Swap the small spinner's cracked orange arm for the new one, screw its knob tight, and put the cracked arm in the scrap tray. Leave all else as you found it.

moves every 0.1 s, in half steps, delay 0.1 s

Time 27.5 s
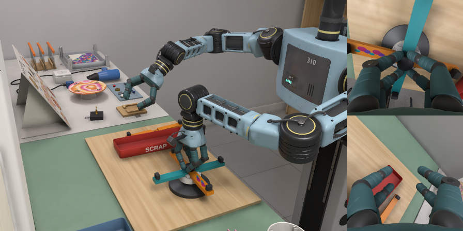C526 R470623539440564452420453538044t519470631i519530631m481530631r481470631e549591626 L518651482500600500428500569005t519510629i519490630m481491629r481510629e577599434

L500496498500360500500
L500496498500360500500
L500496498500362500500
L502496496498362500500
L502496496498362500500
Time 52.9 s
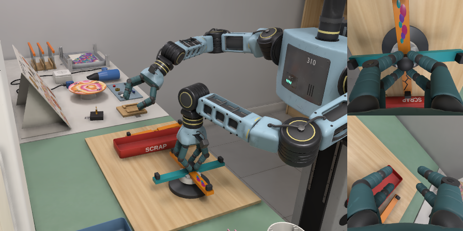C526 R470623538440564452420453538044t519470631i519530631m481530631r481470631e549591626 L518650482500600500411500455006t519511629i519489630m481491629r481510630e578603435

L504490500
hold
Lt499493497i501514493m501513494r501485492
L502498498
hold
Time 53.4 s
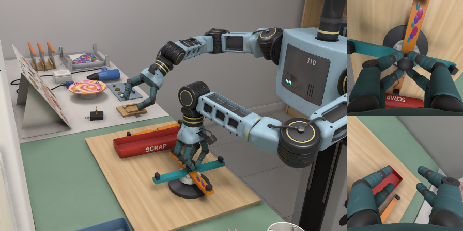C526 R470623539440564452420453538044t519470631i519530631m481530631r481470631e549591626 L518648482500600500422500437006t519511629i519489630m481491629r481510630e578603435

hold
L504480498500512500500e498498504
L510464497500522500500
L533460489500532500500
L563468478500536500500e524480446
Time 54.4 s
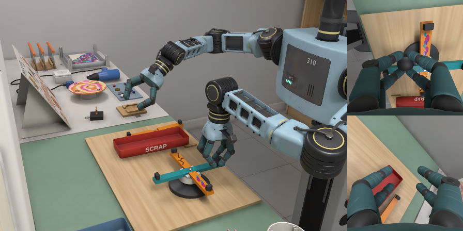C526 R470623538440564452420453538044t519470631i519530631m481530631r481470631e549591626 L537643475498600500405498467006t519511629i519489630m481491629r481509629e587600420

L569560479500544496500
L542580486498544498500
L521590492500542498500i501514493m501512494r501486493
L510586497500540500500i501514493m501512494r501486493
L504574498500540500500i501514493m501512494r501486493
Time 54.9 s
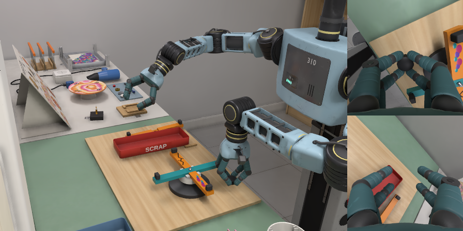C526 R470623538440564452420453538044t519470631i519530631m481530631r481470631e549591626 L548657472500600500400500498006t519511629i519489630m481491629r481509629e597602413

L502554498500536500500i501514493m501512494r501486493
L502534500500532500500i501514493m501512494r501486493
L502518500500522500500i501514493m501512494r501486493
Li501514493m501512494r501486493
Li501514493m501512494r501486493
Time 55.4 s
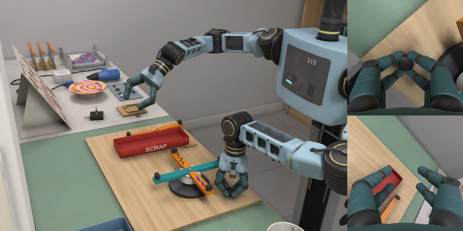C526 R470623538440564452420453538044t519470631i519530631m481530631r481470631e549591626 L548666472500600500402500521006t519511629i519489630m481491629r481509629e598606414

Li502514493m502512494r502486493
Li502514493m502512494r502486493
Li502514493m502512494r502486493
Lt499496498i501507497m501506497r501493497
Lt500499500i500499500m500499500r500499500
Lt500502500i500498500m500498500r500502500
Lt500504500i500496500m500497500r500504500
Lt500509500i500493500m500492500r500509500
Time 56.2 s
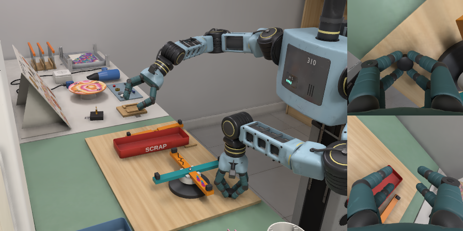C526 R470623538440564452420453538044t519470631i519530631m481530631r481470631e549591626 L548666472500600500402500522009t519512629i519487630m481489630r481511630e598606414

Lt499511501i500491501m500489501r500511501
Lt499510502i500491501m500489502r500510501
Lt499503501i500496501m500494501r500505501
Lm500498501
Lt500498500
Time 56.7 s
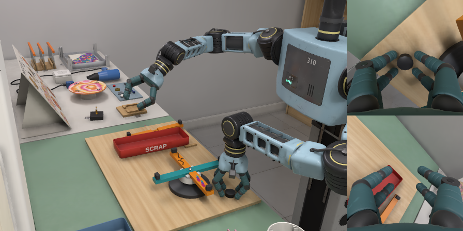C526 R470623538440564452420453538044t519470631i519530631m481530631r481470631e549591626 L548666472500600500402500522029t518523631i519478631m481478631r481522631e598606414

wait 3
L504478498500512500500t500503500i500497500m500497500r500503500
L504456498500524500500
L502432498500536500500
L500420500500542500500r500501500
L498416502500546500500
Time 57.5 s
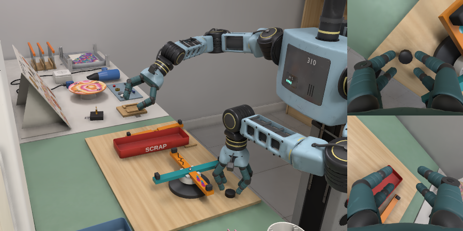C526 R470623538440564452420453538044t519470631i519530631m481530631r481470631e549591626 L549659472500600500406500535033t518525631i519475631m481475631r481525631e597603413

L495420508500548500500
L486434517502550500500
L475450526500550500500
L462472538500550500500
L451488549500548500500
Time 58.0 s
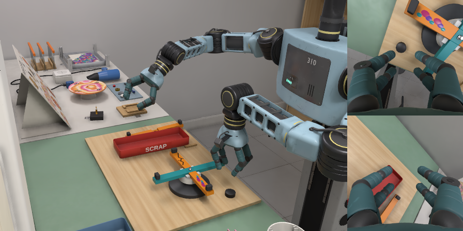C526 R470623538440564453420453538044t519470631i519530631m481530631r481470631e549591626 L545645475500600500424500565034t518525631i519475631m481475631r481525631e593596414

L442502556500548500500
L440506558500548500500
L446508555502544502500
L455508546502536502500
L473506529502522502500
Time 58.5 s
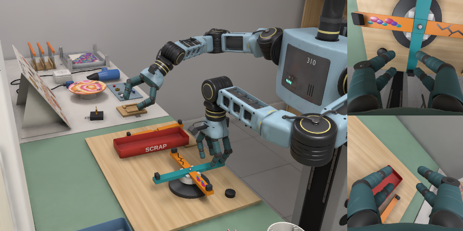C526 R470623539440564453420453538044t519470631i519530631m481530631r481470631e549591626 L534645486501600500450501587034t518525631i519475631m481475631r481525631e582595425

hold
L498500504500504502500
hold
hold
hold
L502512498t500505500i500495500m500495500r500505500
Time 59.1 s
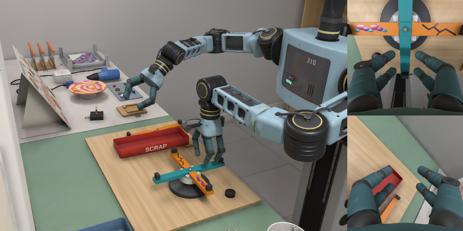C526 R470623538440564452420453538044t519470631i519530631m481530631r481470631e549591626 L531646489500600500456500590034t518525631i519475631m481475631r481525631e579595429

L504524498
L504534498
L504536498
L504534498
L502532500
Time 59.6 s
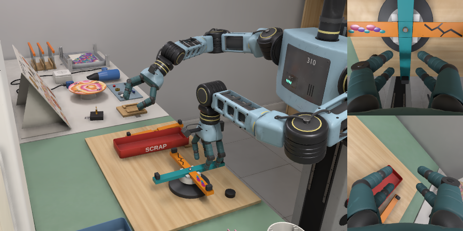C526 R470623539440564452420453538044t519470631i519530631m481530631r481470631e549591626 L531651489500600500456500590043t518530631i519471631m481471631r481530631e579597429

L502522498
hold
hold
hold
hold
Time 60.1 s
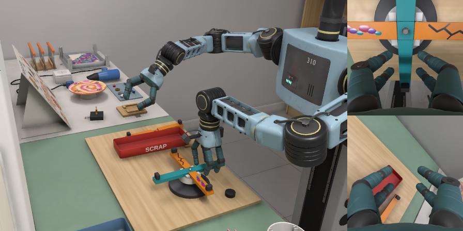C526 R470623539440564452420453538044t519470631i519530631m481530631r481470631e549591626 L531655489500600500456500590043t518530631i519470631m481470631r481530631e580599430

Lt500488500i500512500m500512500r500488500
hold
Lt500488500i500512500m500512500r500488500
Lt500495499i500508498m500509498r500492498
Lt500483493i500526488m500526488r500474488
Lt500472484i500542472m500542472r500459473
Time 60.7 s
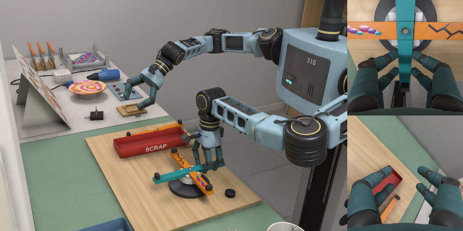C526 R470623539440564452420453538044t519470631i519530631m481530631r481470631e549591626 L531655489500600500456500590021t518518631i519481631m481481631r481518631e580599430

Lt500469481i500544467m500544467r500456468
Lt500470482
Lt500469481i500545464m500545464r500456466
Li500547462m500547462r500455464
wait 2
R510510481505496494500 L502488500
R518524462509492487500 L502474500
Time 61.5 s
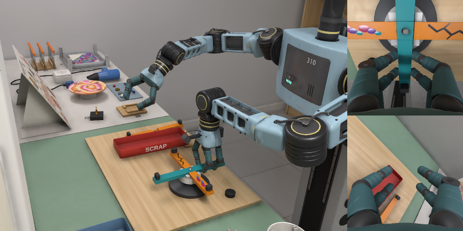C526 R470623538440564452420453538044t519470631i519530631m481530631r481470631e549591626 L531655489500600500456500590017t518516629i519483630m481483630r481516630e580599430

R529538437516486480500 L502450500
R537544419523482474500 L505434494
R546544410527478471500 L511424475
R554540409529474471500 L521426450
R561534414529472473500 L533446417
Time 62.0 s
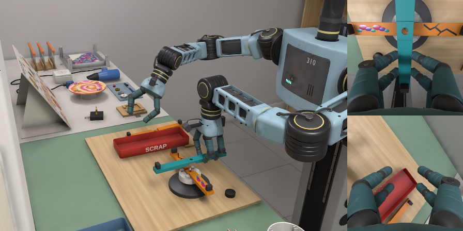C526 R476632525457579456410463522044t519470631i519530631m481530631r481470631e541596616 L531644487500600500456500590017t518516629i519483630m481483630r481516630e579595428

R563526418529470477500 L543470392
R566520424530470479500 L549490376
R568514431530468481500e465492414 L552498371
R569508437530468481500 L549500376
R568504443530468483500 L546500386
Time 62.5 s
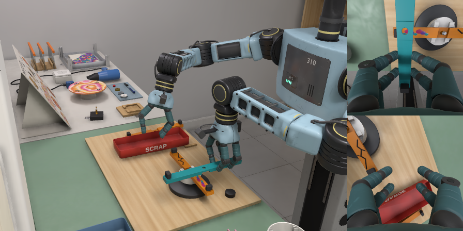C526 R490637509479592468403477496044t519470631i519530631m481530631r481470631e532598598 L540639465499600500456500590017t518516629i519483630m481483630r481516630e592591413

R570500449532468485500 L537500411
R569498455531468487500 L527500436
R569494459533468487500 L516500465
R566492465531468489500
R559508472529472491500
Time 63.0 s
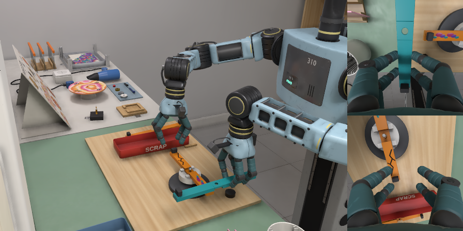C526 R504638499495599487405491470044t519470631i519530631m481530631r481470631e528595581 L546639449500600500456500590017t518516629i519483630m481483630r481516630e606590403

R548526481525476493500 L502498500
R531544489
R517550496508492497500
R508538501
R502522502
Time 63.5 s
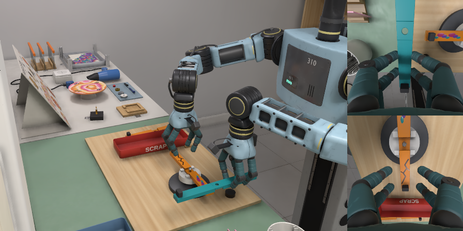C526 R512644495500600501410500457044t519470631i519530631m481530631r481470631e528595570 L546639449500600500456500590017t518516629i519483630m481483630r481516630e607590403

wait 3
R502498502
hold
hold
R502498504 L502498504
R501498506
hold
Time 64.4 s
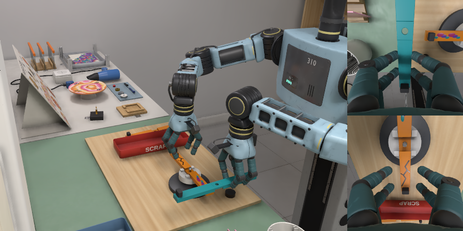C526 R512646495500600501410500456044t519470631i519530631m481530631r481470631e528596570 L546639449500600500456500590017t518516629i519483630m481483630r481516630e607590403

hold
hold
hold
R502512500
R502524500498498500500
R502534502
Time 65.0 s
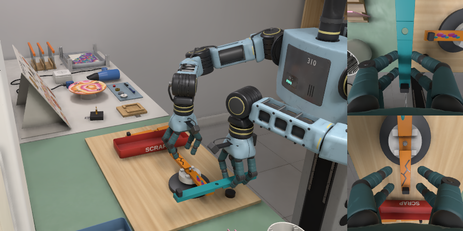C526 R512647496500600501410500456044t519470631i519530631m481530631r481470631e528597570 L546639449500600500456500590017t518516629i519483630m481483630r481516630e607590403

R502534502
R502534502
R502532502
hold
R502510502
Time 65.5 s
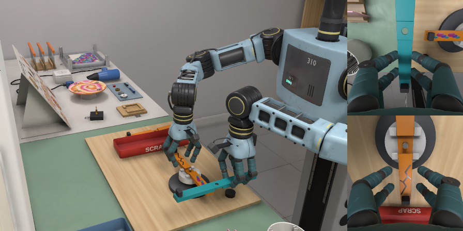C526 R512654496500600500410500456044t519470631i519530631m481530631r481470631e529600570 L546639449500600500456500590017t518516629i519483630m481483630r481516630e607590403

hold
hold
hold
Rt500506500i500494500m500494500r500506500
Rt500512500i500488500m500488500r500512500
Rt500512500
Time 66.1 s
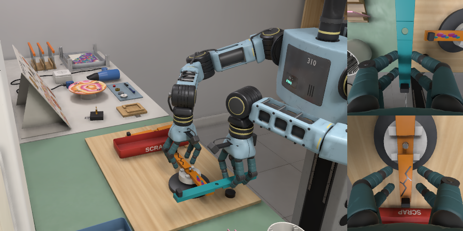C526 R512655496500600500410500456039t519472631i519528631m481528631r481472631e530600571 L546639449500600500456500590017t518516629i519483630m481483630r481516630e607590403

Rt500504499i500495499m500495499r500505499
Rt500516494i500477491m500477491r500523491
Rt500505498i500494498m500494498r500506498
Rt500518493i500474488m500474488r500526488
Rt500529484i500458472m500459472r500541472
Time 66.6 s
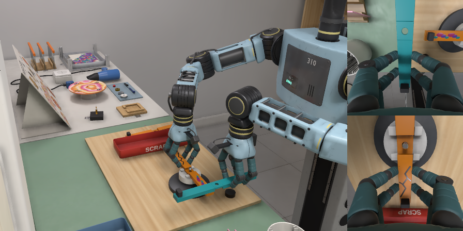C526 R512655496500600500410500456019t519482630i519518630m481518630r481482630e530600571 L546639449500600500456500590017t518516629i519483630m481483630r481516630e607590403

Rt500534478i500452462m500453462r500547462
hold
hold
R502482502t500532480e496486498
R500462502
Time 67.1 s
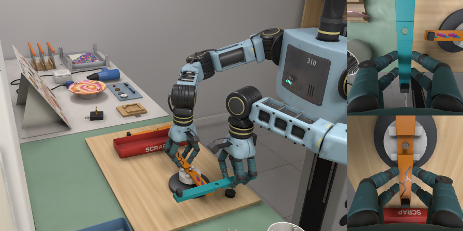C526 R512655496500600500410500456016t519484629i519517630m481517630r481484630e530600570 L546639449500600500456500590017t518516629i519483630m481483630r481516630e607590403

R499436506500504500500
R499422512500510500500
R495430528500522500500
R492450541500534500500
R488472553500544500500
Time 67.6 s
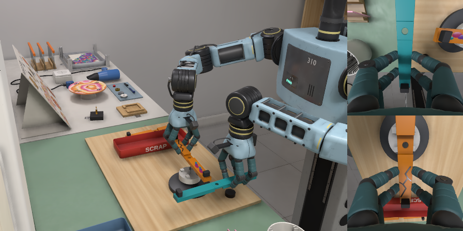C526 R511643498500600500407500462016t519484629i519517630m481517630r481484630e528595572 L546639449500600500456500590017t518516629i519483630m481483630r481516630e607590403

R488488557500548500500
R488496557500550500500
R490500557500550500500
R490500557500550500500
R488500557500548500500e505498547
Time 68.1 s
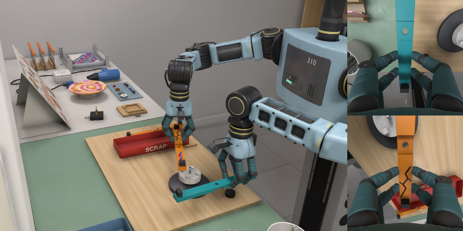C526 R508641509500600500400500496016t519484629i519517630m481517630r481484630e528596582 L546639449500600500456500590017t518516629i519483630m481483630r481516630e607590403

R488500557500548500500 Lt500470482i500547461m500547461
R488502557500548500500
R488500557500548500500
R488500559500550500500
R488500557500550500500
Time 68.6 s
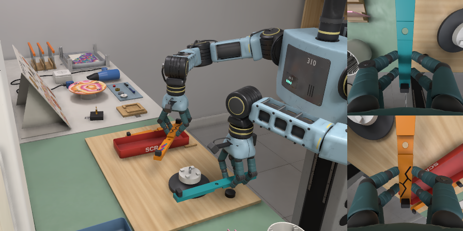C526 R505641521500600500405500531016t519484629i519517630m481517630r481484630e530596592 L546639449500600500456500590017t518516629i519483630m481483630r481516630e607590403

R488500557502550500500
R488500557502548500500
R488500557500548500500
R488500557500548500500
R490500557500548500500
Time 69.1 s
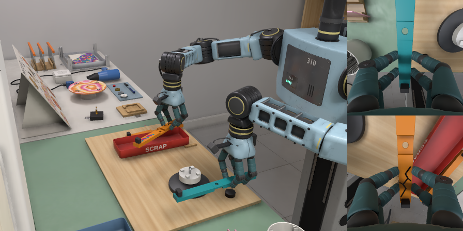C526 R503641533500600500422500562016t519484629i519517630m481517630r481484630e533596602 L546639449500600500456500590017t518516629i519483630m481483630r481516630e607590403

R488500557500548500500
R488502557500548500500
R488508555500548500500e518490536
R490518553500546500500
R494534538500534500500
